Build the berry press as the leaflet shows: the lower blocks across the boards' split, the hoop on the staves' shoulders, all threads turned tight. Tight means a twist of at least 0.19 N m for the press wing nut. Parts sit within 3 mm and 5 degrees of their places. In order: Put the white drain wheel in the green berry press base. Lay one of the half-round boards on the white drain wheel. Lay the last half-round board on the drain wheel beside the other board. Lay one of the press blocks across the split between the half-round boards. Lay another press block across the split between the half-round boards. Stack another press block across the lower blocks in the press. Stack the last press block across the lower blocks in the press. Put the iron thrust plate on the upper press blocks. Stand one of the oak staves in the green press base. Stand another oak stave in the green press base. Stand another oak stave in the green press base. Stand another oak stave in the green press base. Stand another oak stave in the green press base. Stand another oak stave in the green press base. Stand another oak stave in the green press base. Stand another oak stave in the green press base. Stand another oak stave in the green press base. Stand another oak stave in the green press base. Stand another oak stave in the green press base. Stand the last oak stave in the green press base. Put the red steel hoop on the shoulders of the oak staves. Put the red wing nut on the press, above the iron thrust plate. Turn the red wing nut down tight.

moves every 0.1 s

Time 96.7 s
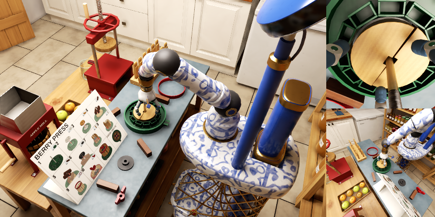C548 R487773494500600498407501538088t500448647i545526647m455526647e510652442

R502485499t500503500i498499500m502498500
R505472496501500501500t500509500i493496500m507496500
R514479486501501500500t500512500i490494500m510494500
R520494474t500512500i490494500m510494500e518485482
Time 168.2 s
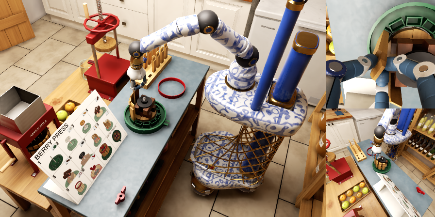C548 R474748510494600508561510421006t500487646i507507644m492507644e551651507

R501503495
R501504497m504496497
R500505499
R500505500
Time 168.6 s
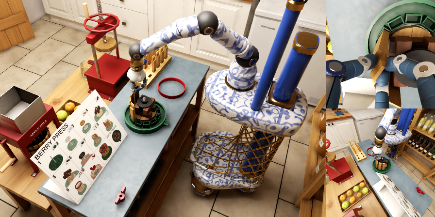C548 R474750509494600508561510421006t500487646i507507644m493507644e551651506

R500505501
R501504501
hold
hold
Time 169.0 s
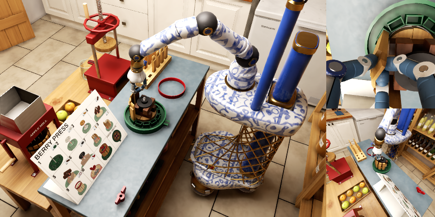C548 R474751509494600508561510421005t500487646i507507644m493507643e550652506

Rm502495498
hold
R500503500t500504498i498497498m501497499
R501509501t500501500i500500501m501500500
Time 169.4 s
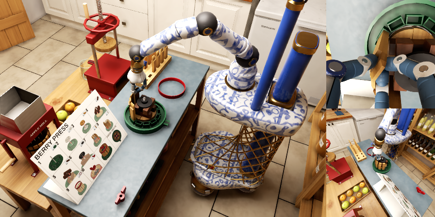C548 R474753509494600508561510421006t500487646i507507644m493507644e550652506

R502512501t500499500i501500500m499501500
R501510501t500499500i502501500
R500506500t500498500m498501500
R500503500t500497499i503501500m497501500
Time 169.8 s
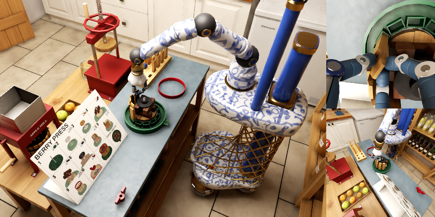C548 R475756509494600508561510421010t500485647i509508644m491508644e549653506

Rt500494499i506502501m493502501
Rt500495500i507502502m493502502
Ri507502502m494501503
R500490500500501500500t500496500i507503501m493502502
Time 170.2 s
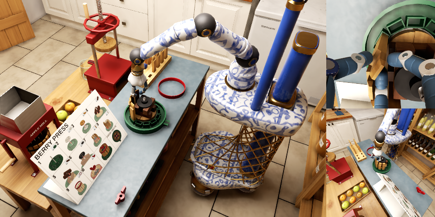C548 R475756509494600508560510421023t500479646i516510646m484510646e549653506

R500472500499503500500
R502458505499513500500t500497500e513487500
R504450515500529500500
R507455527500540500500
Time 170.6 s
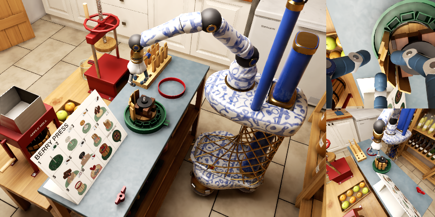C548 R476738514496600509534510407031t500476646i520512646m480512646e554648506

R512469541499546499500i501500500
R514484551499549499500
R514496553500550500500e496501508
R513505552500550500500e491505507
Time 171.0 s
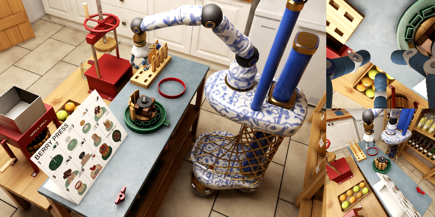C548 R481732535503600508461509408031t500476646i521512646m480512646e555646510

R512511550500549500500e487509510
R511514550500549500500e485512513
R511515549500549500500e484514515
R512515551500550500500e483515518
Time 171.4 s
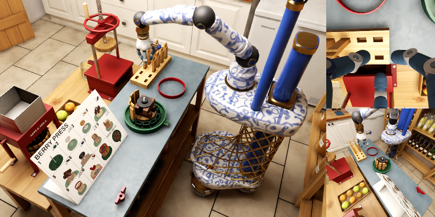C548 R486738557509600503409509460031t500476646i521512646m480512646e549651516

R513514554500550500500e484516521
R514514554500547500500
R514515552500543500500
R512515542501535500500
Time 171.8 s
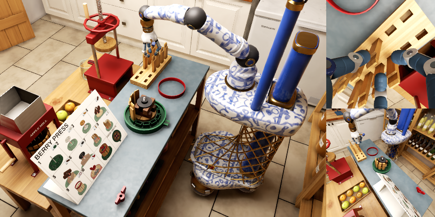C548 R491745580510599496404511528031t500476646i521512646m480512646e542658527

R508517529501525501500
R505514516501515501500
R502506507500506500500
R500501501500501500500
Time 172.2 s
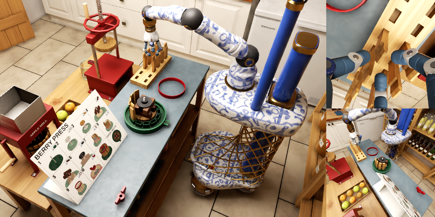C548 R493749586509599495412510546031t500476646i521512646m480512646e540662532

R500500499
hold
R500506500t500504500i497498500m504498500
R499518501
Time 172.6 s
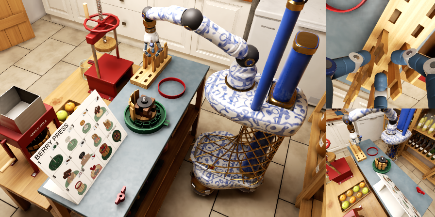C548 R493752586509599495412510546028t500478646i520512646m481511647e539662532

R499524502t500505500m504498500e492513501
R500521501t500505500i497498500m504497500
R500512500t500504500i497498500m504497500
R500504500500500500500t500504500i497498500m504497500
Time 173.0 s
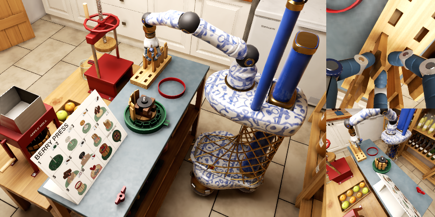C548 R493759587509599495412510546018t500484646i516509646m486508647e537666533

Rt500504500i497498500m504498500
Rt500504500i497498500m505498500
Rt500501500i496498500m505497500
Rt500501500i499499500m501499499
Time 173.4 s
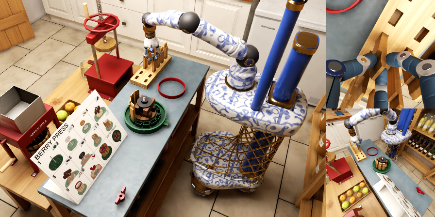C548 R493759587509599495412510546012t500485647i513508647m490507647e537667533

Rt500505498i496497498m504496497
R500499500t500509496i493495496m507495495
R500498500t500510495i491494494m509493494
R500489500500499500500i493495496
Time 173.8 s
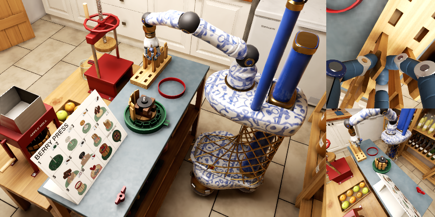C548 R493758586509599495412510545006t500487646i508507644m493506645e537666533

R501474500500497500500t500510495i496495497m506492496
R500461495500488500500i498495498m505492496
R498452485500475500500t500509496m504492497
R496456470500465499500e517475480
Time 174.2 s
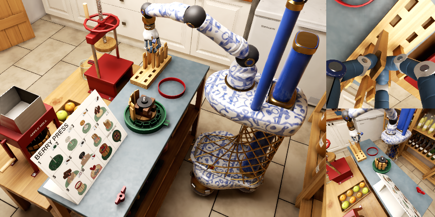C548 R492741582509600498402509520006t500487646i508507644m494506645e542658530

R494469455500458499500i499494498m503491496e518477472
R491486445500454499500e518480471
R490499442500452499500e516485473
R490507442500452499500e514489476
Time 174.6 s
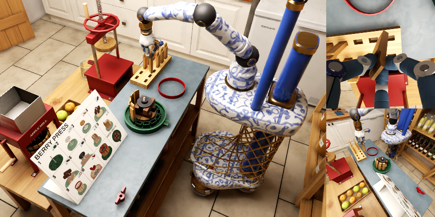C548 R489736558509600505413510452006t500486647i509506644m493506645e550649518

R490511442500451499500t500511495i499494499m502491497e512492479
R490513442500451500500e511494482
R490513441500452500500e509496483
R491511442500456500500i500494499e507498484
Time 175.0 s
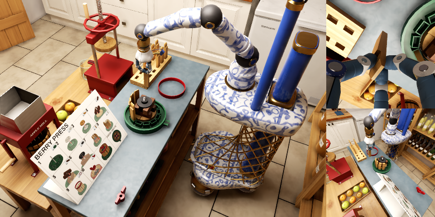C548 R485742532503599510469510406006t500486647i508506645m493505645e555646510

R493510446500461500500e505499486
R495510456499469500500
R497512470499479500500
R498510483500488500500
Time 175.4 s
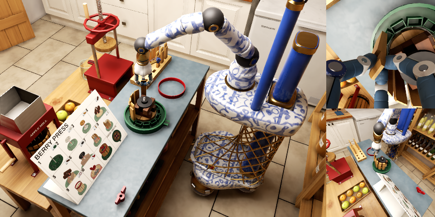C548 R483747515499600510510510401006t500486647i509506645m493505645e556647505

R499506491500494500500
R500502497499497500500
hold
hold
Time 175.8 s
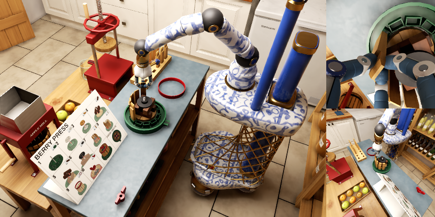C548 R483748514499600509514509401006t500486647i509506645m493505645e556647504

R500500500t500512494i501494499m501491498
hold
R501500499
R501501497
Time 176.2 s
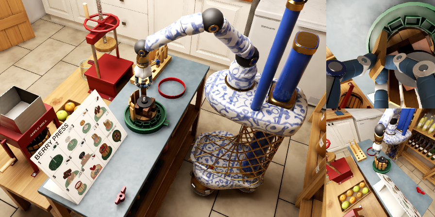C548 R483748514499600509514509401006t500486647i509506645m493505646e556647504

R502502496
R501503497
R501504499
R500506500
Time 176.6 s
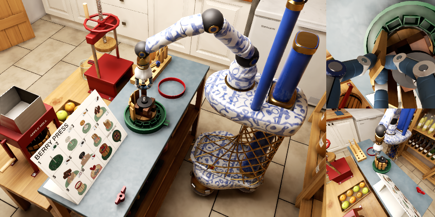C548 R484750513499600509514509401006t500486647i509506645m493505646e556647504

R500506500
R501499500
R501499500
hold
